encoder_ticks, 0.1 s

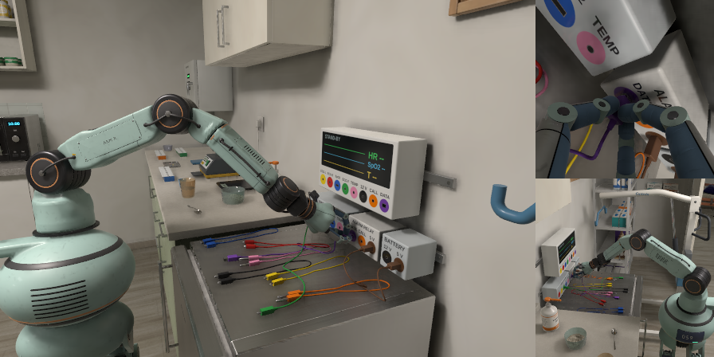R joints 118 63 73 106 26 -56, -328 -756 85, -3 -83 -56, -89 -24 40, 6, tips 0 -15 145, 1 0 139, -13 10 146. Torso joints 281. Base. Camera -1096 -196 483, 90 -36 -24, -38 -93 0
3386,2769,2873,3251,2343,1415,6,0,-15,145,1,0,139,-13,10,146,281,0,0,2048

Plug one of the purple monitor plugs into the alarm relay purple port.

3386,2772,2869,3253,2343,1415,10,0,-18,145,4,2,139,-16,11,146,281,0,0,2048
